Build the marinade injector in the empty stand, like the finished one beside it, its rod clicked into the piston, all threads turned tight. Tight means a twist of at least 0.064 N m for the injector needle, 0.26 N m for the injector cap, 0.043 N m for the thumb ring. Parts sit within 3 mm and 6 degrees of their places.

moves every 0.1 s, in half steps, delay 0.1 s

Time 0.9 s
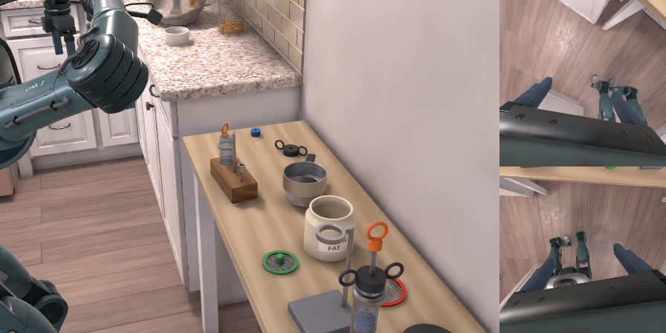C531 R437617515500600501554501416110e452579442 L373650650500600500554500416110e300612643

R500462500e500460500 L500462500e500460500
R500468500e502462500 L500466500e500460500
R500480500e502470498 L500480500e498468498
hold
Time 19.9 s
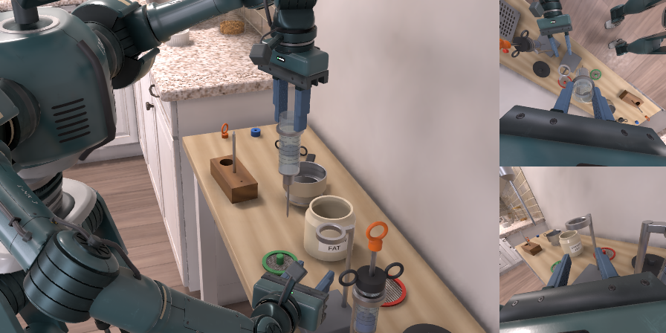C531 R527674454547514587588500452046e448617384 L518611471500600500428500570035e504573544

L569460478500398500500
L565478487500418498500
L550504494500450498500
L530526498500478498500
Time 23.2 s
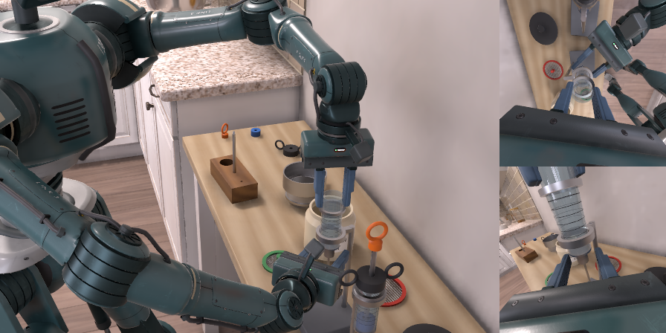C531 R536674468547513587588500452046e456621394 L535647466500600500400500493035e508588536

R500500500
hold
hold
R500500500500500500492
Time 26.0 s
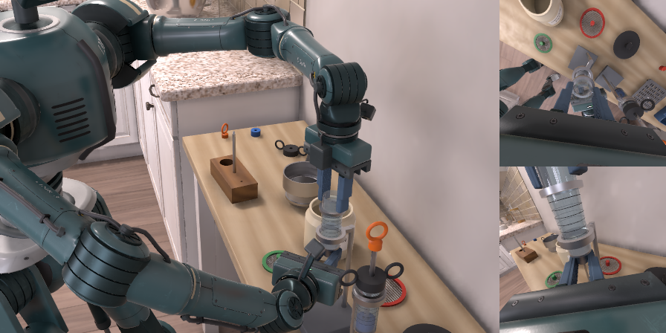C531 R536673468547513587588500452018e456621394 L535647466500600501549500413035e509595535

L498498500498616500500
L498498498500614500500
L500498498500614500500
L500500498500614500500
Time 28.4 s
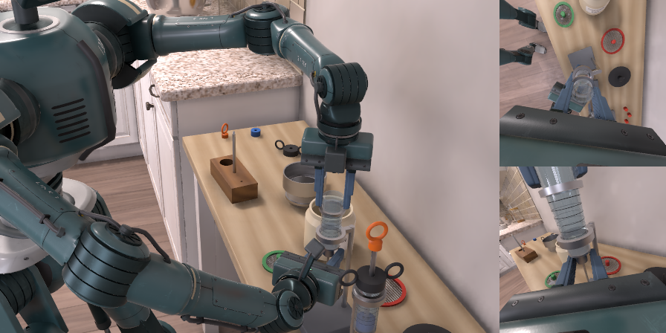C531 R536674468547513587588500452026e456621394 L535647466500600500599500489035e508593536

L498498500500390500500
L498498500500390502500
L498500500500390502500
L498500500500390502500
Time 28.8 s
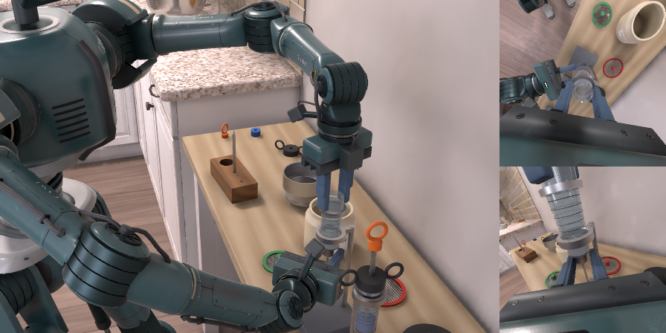C531 R536674468547513587588500452026e456621394 L535647466500600500577500564035e508592536

R498500500 L498500500498392500500
L498500500498392500500
L498500500498390502500
L498498498500390502500
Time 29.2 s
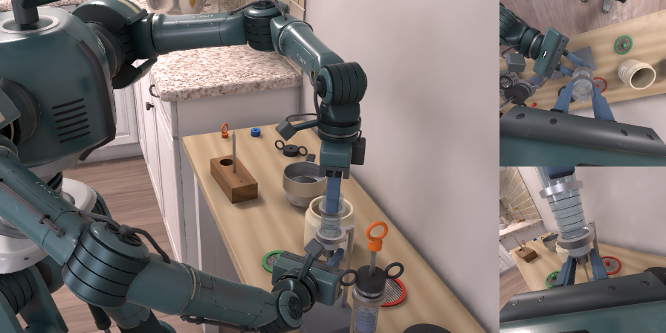C531 R536674468547513587588500452026e456621394 L535647466500600500508500600035e508591536

R500500500500500500487 L498498498500398502500
L500500498500432502500
L500500500500470500500
L500500500500492500500
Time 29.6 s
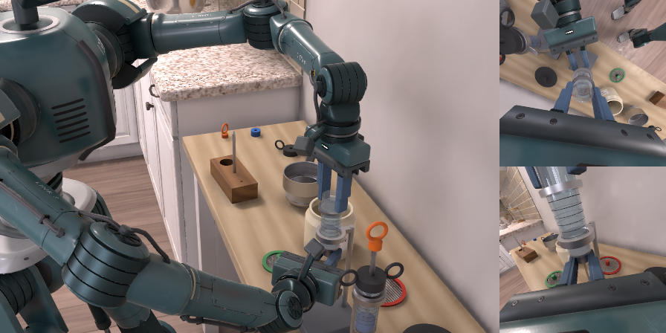C531 R536674468547513587588500452019e456621394 L535647466500600500444500583035e508590536

hold
R500500500500500500493
R500500500500500500504
L500500500500506500500
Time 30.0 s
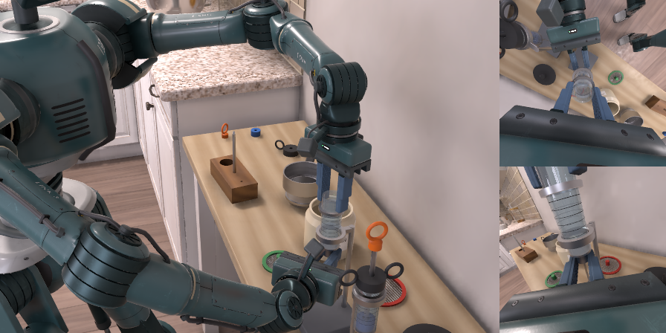C531 R536674468547513587588500452018e456621394 L535647466500600500441500581035e508590536

L500500500500544500500
L500500500500584500500
L500500500500604500500
L500500500498608500500
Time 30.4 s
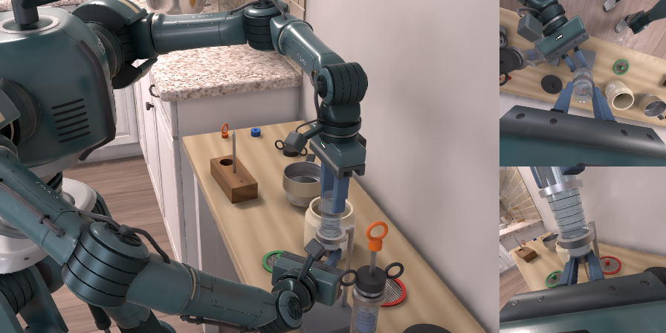C531 R536674468547513587588500452018e456621394 L535647466500600500477500597035e508591536

L500500500498610500500
L500500500498610498500
L500500498498610498500e502500498
L502500498500610500500
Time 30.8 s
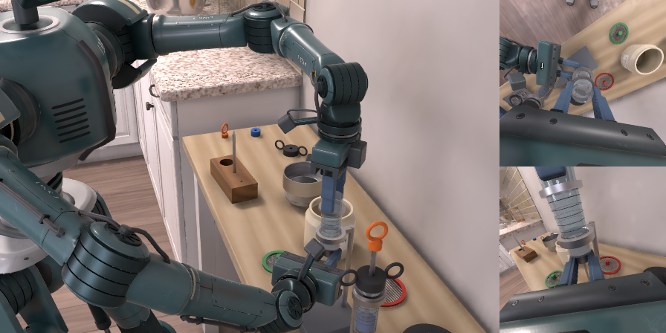C531 R536674468547514587588499452018e456621394 L535647466499600500554500584035e508592536

L502500498500610500500
L500500500498610498500
L500500500496610499500
L500500498498610500500
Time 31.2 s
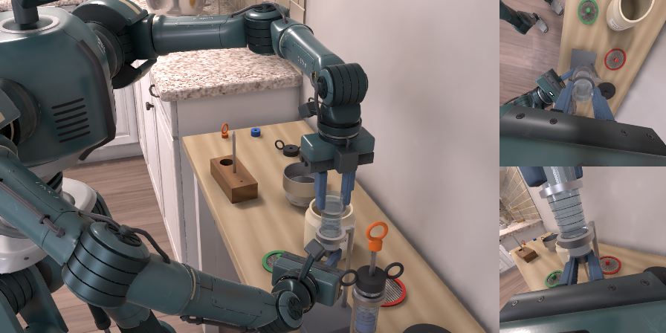C531 R536674468547513587588500452018e456621394 L535647466500600501598500520035e508593535

L500500498500610500500
L500500498500610500500
L500500498498610500500
L500500498498610500500
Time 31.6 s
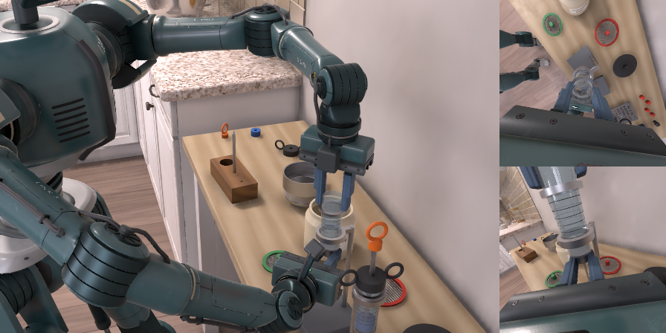C531 R536674468547513587588500452018e456621394 L535647466500600501582500443035e509594536

L500500498498610500500
L500500498500608500500
L500500498500608498500
L500500498498610498500
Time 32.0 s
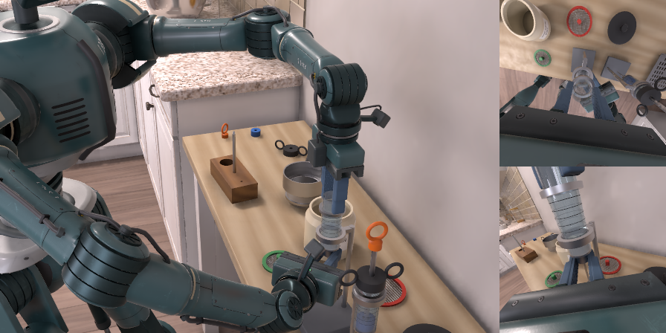C531 R536674468547513587588500452018e456621394 L535647466500600501517501401035e509595536

L500500500498610500500
L500500498498606500500
L500500498498590500500
L500500498498572500500
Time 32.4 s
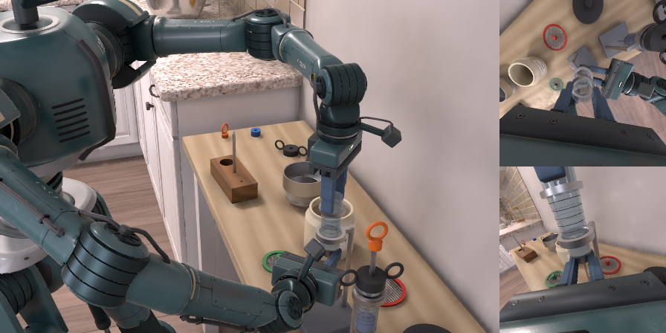C531 R536674468548514587588500452018e456621394 L535647466500600501443501418035e509596536

L498500498498550500500
L498500500498532500500
L500500498498520500500
L500500498500512500500
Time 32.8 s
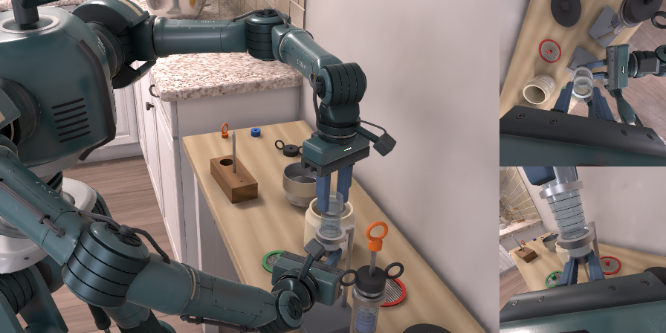C531 R536674468548513587588500452019e456621394 L535647466500600500420500440035e509596536

L500500498500506500500
hold
L498500500498502500500
hold
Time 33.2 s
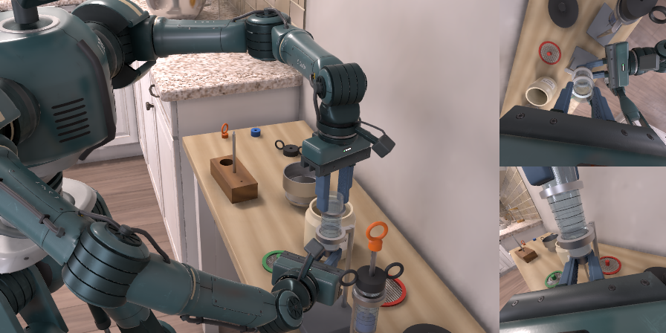C531 R536674468548513587588500452018e456621394 L535647466500600500417500444035e509596536

hold
hold
R500500500500500500528
hold
hold
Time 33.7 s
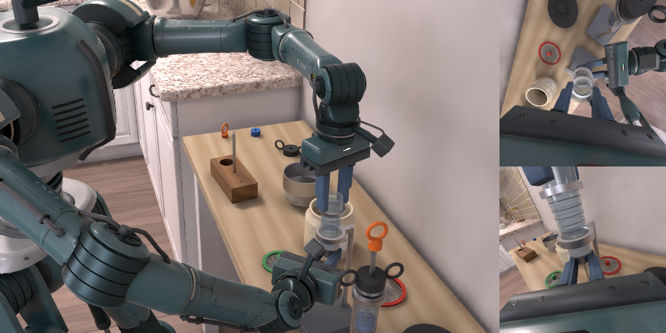C531 R536674468548513587588499452020e456621394 L535647466501600500417500444035e509596536

hold
hold
hold
L500508498
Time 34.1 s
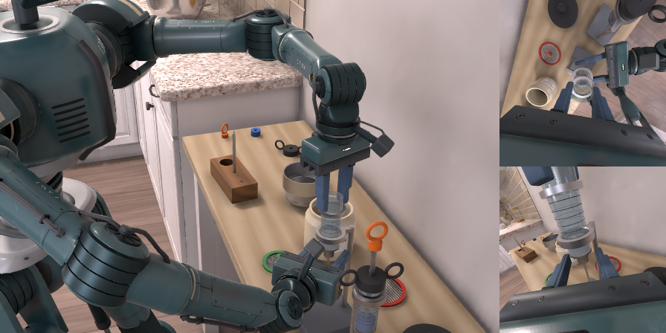C531 R536674468548513587588500452046e456621394 L535647466501600500417500444035e509596536

L500526498
L500542498
L500548498
L500540498
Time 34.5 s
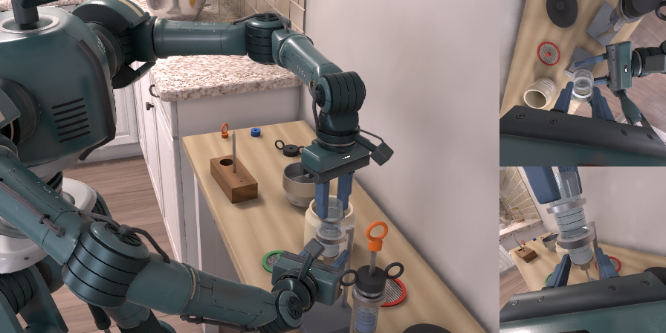C531 R536674468548513587588500452046e456621394 L535652466501600500417500444035e509599536

L500528498
L500516498
L498508498
hold
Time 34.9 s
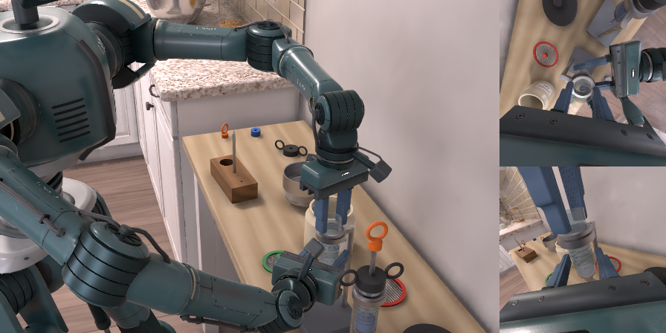C531 R536674468548513587588499452046e456621394 L535659466500600500417500444035e509602536

hold
L500502500
hold
hold
L500500500
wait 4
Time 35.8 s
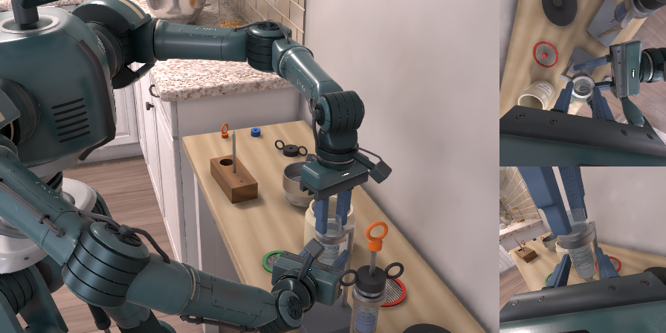C531 R536674468548513587588500452046e456621394 L535659466500600500417500444035e509602536

hold
hold
hold
L500500500500500500515
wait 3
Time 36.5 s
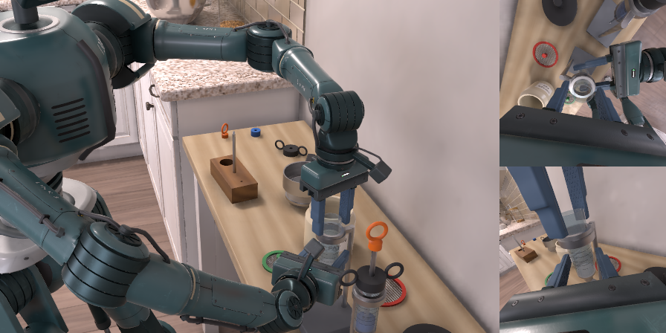C531 R536674468548513587588499452046e456621394 L535659466500600500417500444050e509602536

L500496500
L500478500
L498458502
L496448509
L492450522500500500480
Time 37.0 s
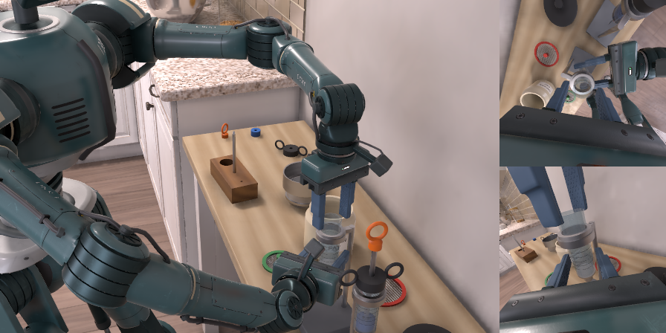C531 R536674468548513587588500452046e456621394 L535654466500600500417500444050e509600537

L486462550500498500500
L477476578500492500500
L471492596500482500500
L468502603500474500500
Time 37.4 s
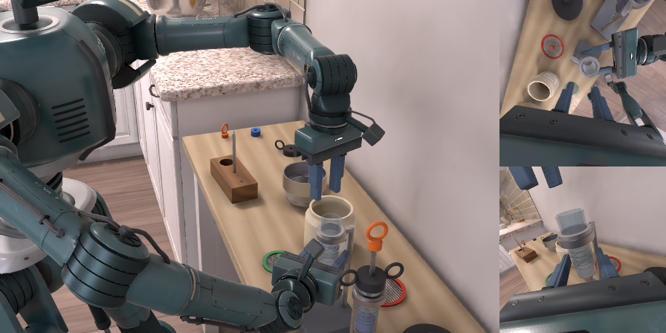C531 R536674468548513587588500452046e456621394 L532646476501600499418500442030e510596548

L468510603500470502500
L468514603500468502500
L468516604502468502500
L468516604502468502500
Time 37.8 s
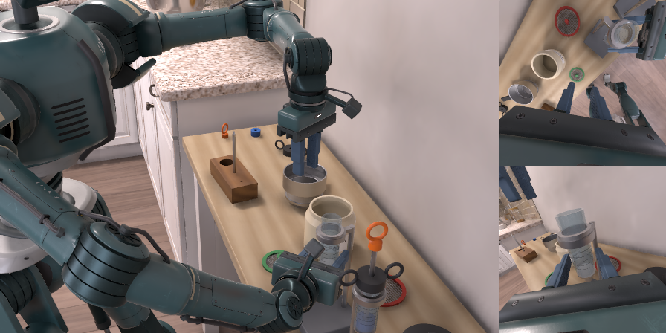C531 R536674468548513587588500452046e456621394 L525647497501600499432500427030e506597570

L468518603500468502500
L466516603500468500500
L466514603500468500500
L464512601500468502500
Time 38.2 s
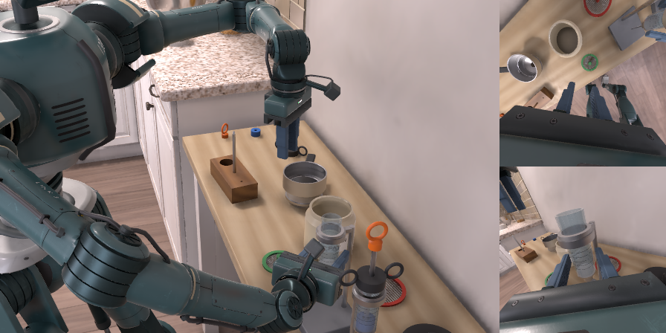C531 R536674468548513587588500452046e456621394 L518651519501600500451500413030e496600591

L464512601500468502500
L463510599502468502500
L463508599502468500500
L461506600500468500500
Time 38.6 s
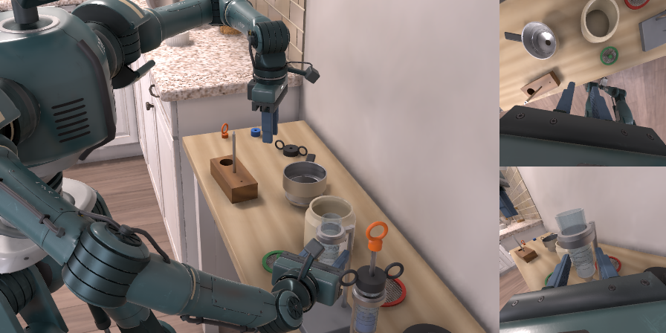C531 R536674468548513587588499452046e456621394 L510653541501600500473500404030e479601609

L459506600500468502500
L459504600500468502500
Re500498500 L459506598502468500500e381506535
L457508597502470500500e379510525
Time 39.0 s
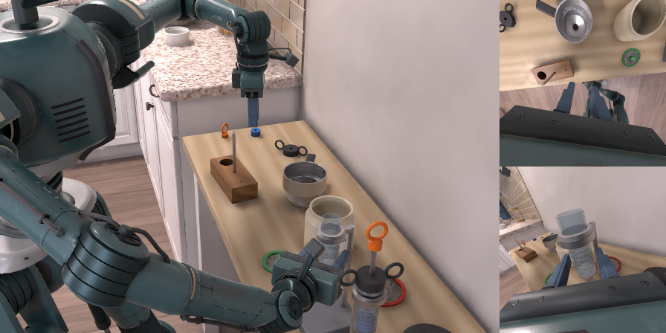C531 R536674468548513587588499452046e456621394 L501654562500600500497500400030e454601621

L458516592500470500500e382508514
L460524586500474502500e395500505
L471538559500484502500e430500498
L484548532502492500500
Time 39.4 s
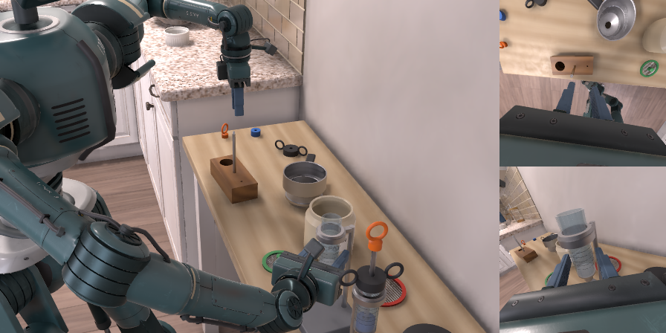C531 R536674468548513587588499452046e456621394 L491658581501600500518500402030e430603624

L495546513
L499536504
L502522500
L502512500
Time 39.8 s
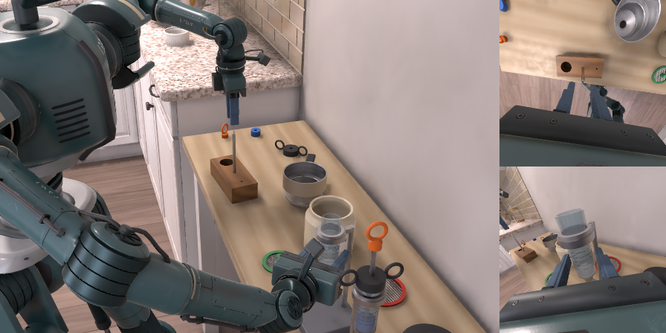C531 R536674468548513587588499452046e456621394 L489667586501600501521500402030e425602624

hold
hold
hold
L500514498498500502500
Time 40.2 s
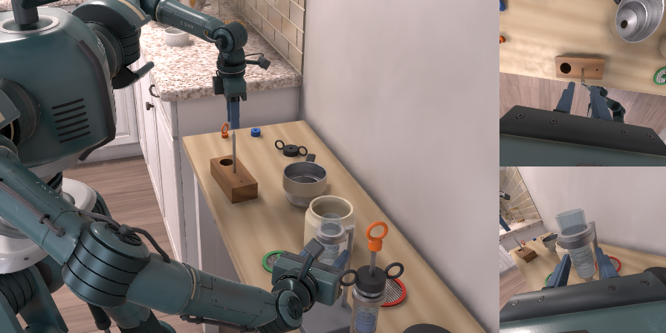C531 R536674468548513587588499452046e456621394 L489669586501600501521501402030e426602624

L500530498
L500542500
L500546500498500500500e513502502
L500546500e515506501
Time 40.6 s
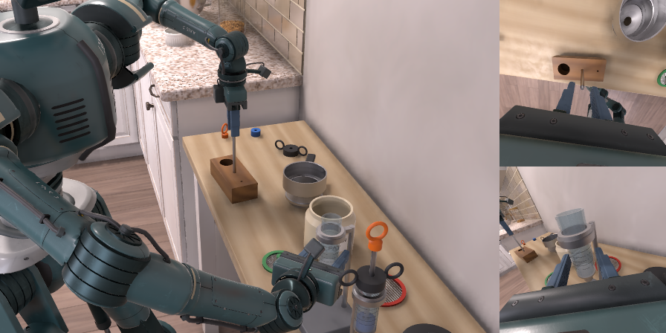C531 R536674468548513587588500452046e456621394 L489675586500600500521500402030e428601624

L500542500e513502503
L498532500e515500501
L500522500e509498502
L500514498e506502501
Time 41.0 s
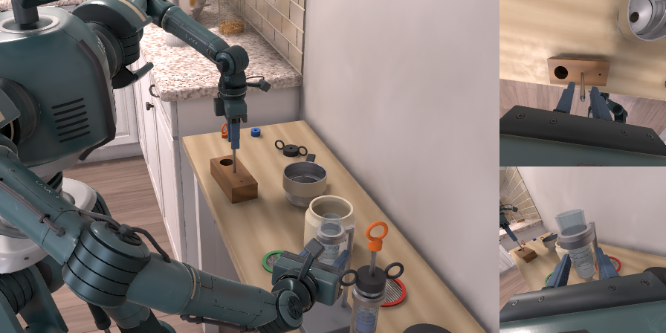C531 R536674468548513587588499452046e456620394 L489683586499600499521500402030e431602625

L500506500
L500502500
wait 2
L500500500500500500470
hold
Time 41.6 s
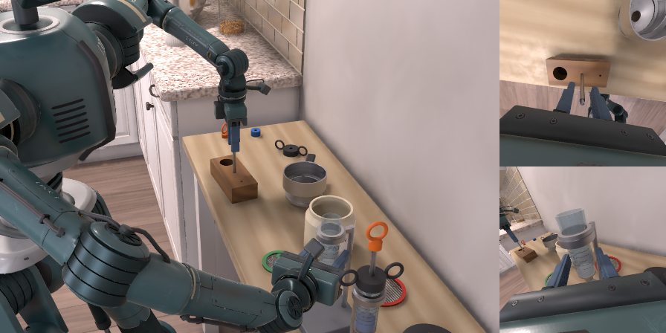C531 R536674468548513587588500452046e456621394 L489685586500600499521500402030e431602625

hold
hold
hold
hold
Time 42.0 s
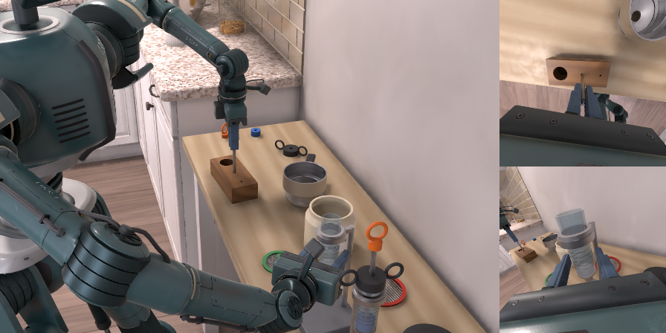C531 R536674468548513587588499452046e456621394 L489685586500600500521500402007e431602625

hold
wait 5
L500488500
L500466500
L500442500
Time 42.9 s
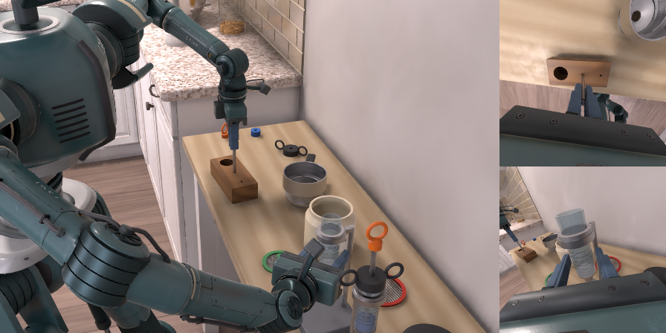C531 R536674468548513587588500452046e456621394 L489684586499600500521500402007e431602625

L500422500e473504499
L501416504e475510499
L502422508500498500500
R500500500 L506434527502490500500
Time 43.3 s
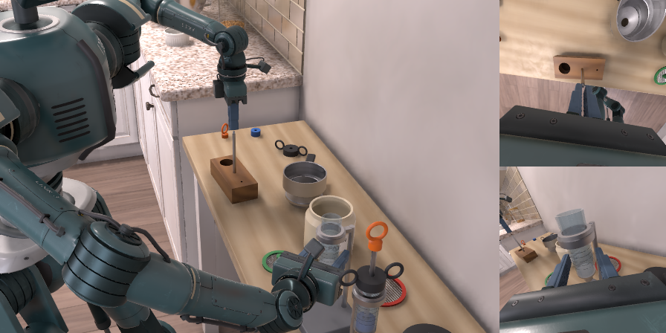C531 R536674468548513587588499452046e456620394 L489669586500600499521499402001e426602624

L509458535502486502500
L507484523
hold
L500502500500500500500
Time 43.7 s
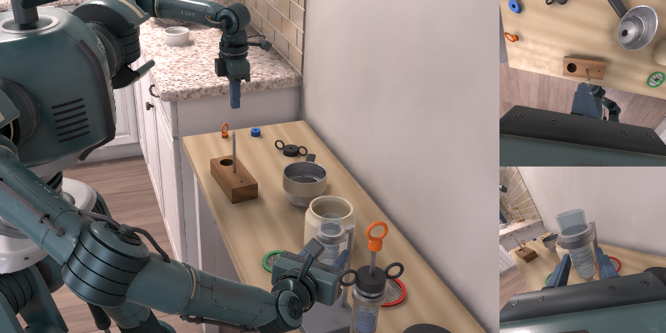C531 R536674468548513587588499452046e456621394 L491659591500600500528500404000e423602624

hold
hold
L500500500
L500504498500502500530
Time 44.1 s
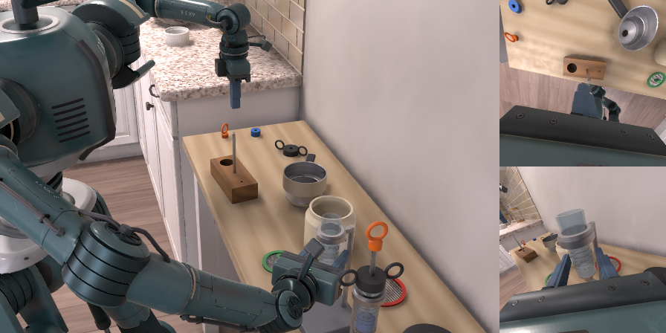C531 R536674468548513587588499452046e456620394 L491659591500600500528500404000e423602624

L498516490
L497526484500504500500
L496532482500506500500
L494530483500508498500
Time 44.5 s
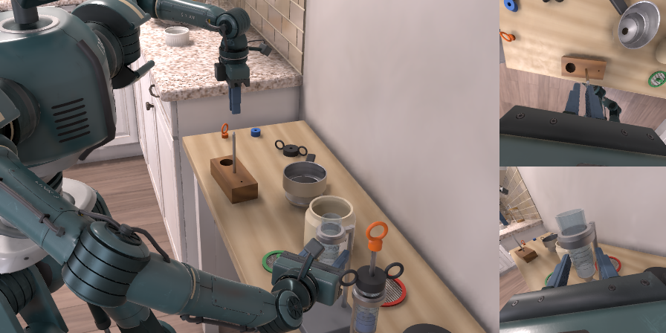C531 R536674468548513587588499452046e456620394 L490662589500600500526500404016e424602624

L495526485500506498500
L496518489500504500500
L499510494
hold
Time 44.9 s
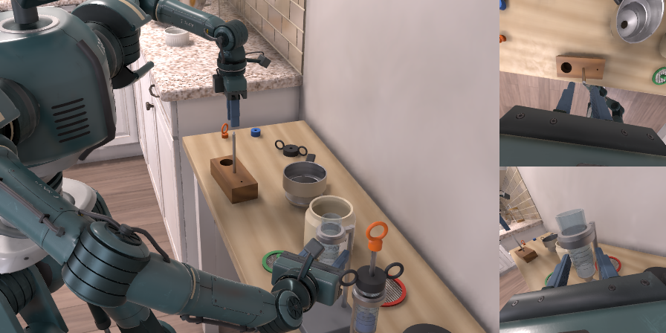C531 R536674468548513587588499452046e456620394 L489668586500600500522500402030e426601624

L500502500
hold
hold
hold
L502514498
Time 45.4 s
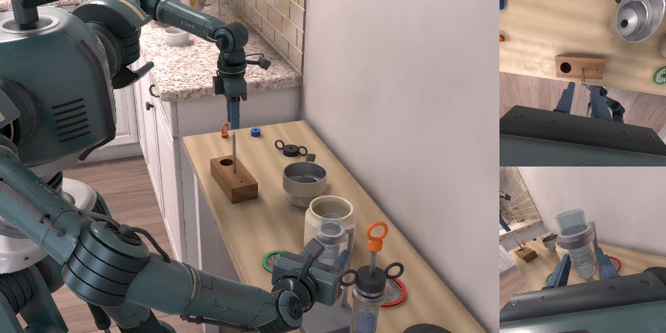C531 R536674468548513587588499452046e456620394 L489669586500600500522500402030e426601624

L502530498
L502542498e513504502
L500548500e515504501
L500546500e515502503
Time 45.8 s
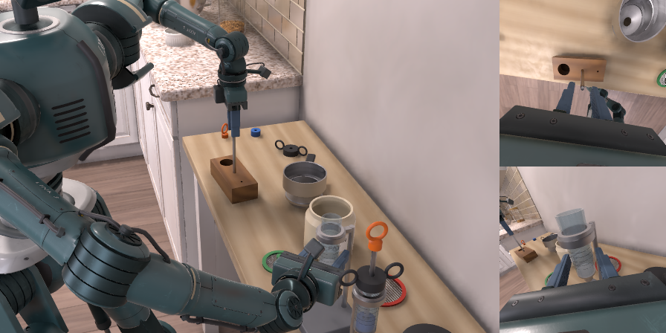C531 R536674468548513587588500452046e456621394 L489676586500600500522500402030e428601624

L500542500e515500503
L500532500
L500522500
L500512498
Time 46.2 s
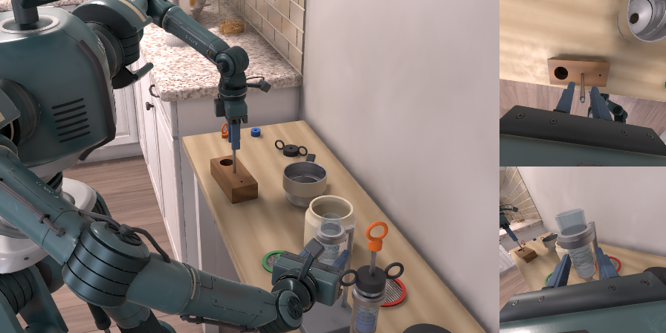C531 R536674468548513587588499452046e456621394 L489684586500600500522500402030e431602625

L500506500
L500502500
hold
hold
L500500500500500500470
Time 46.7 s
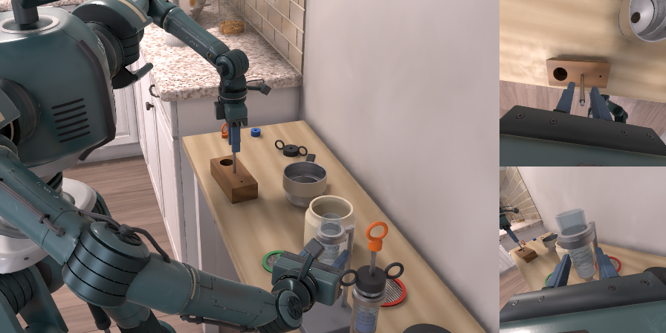C531 R536674468548513587588500452046e456621394 L490685586500600500522500402030e432601625

hold
hold
hold
hold
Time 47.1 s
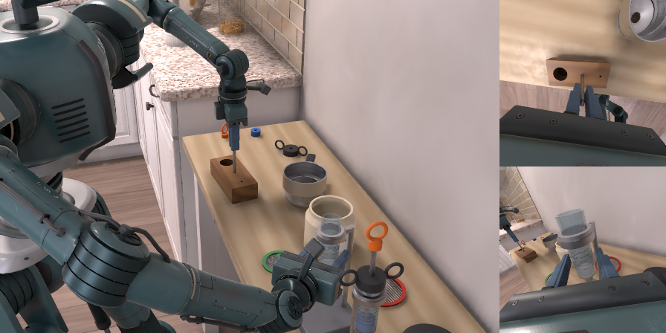C531 R536674468548513587588499452046e456621394 L490685586500600500522500402008e432601625

hold
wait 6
L500488500
L500466500
L500442500
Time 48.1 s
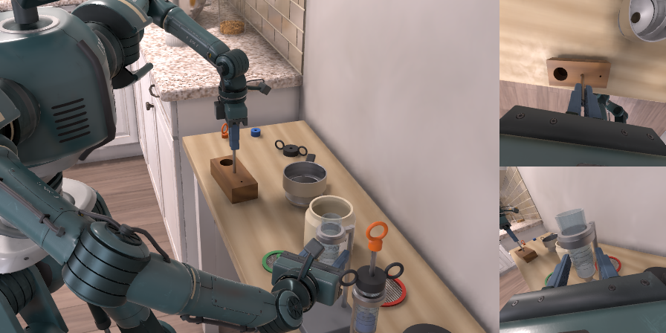C531 R536674468548513587588500452046e456621394 L490684586500600500522500402007e432601625

L500422500e472504502
L500416502e475510499
L501420506500498500500
L508434527500490500500
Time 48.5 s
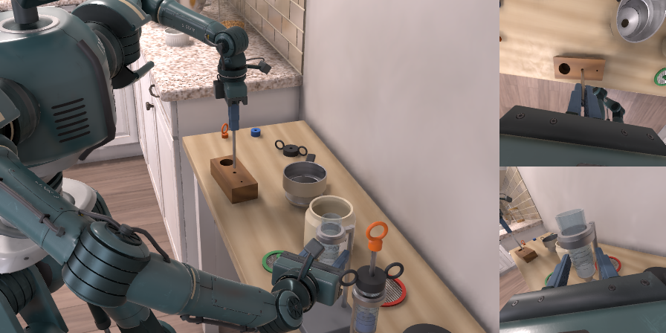C531 R536674468548513587588499452046e456620394 L490669586500600500522500402007e426602624

L516448560500478500500
L522464587500468500500
L527478603500462500500e487502498
L528490609500460500500e496506499
